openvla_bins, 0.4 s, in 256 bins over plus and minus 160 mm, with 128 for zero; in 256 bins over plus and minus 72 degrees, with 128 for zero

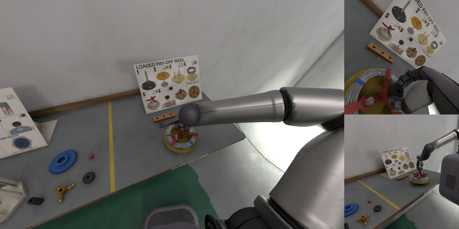R 46 53 526, 0 69 72, 6 -72 69, 25, tips 13 21 104, 20 58 105, 5 58 105, -8 34 50. Base. Head -7 47. Camera 551, 0 -68 -73

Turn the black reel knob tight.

128 128 128 129 186 190 33 128 128 128 128 128 128 128 128 128 128 128 126 128 128 128 128 128
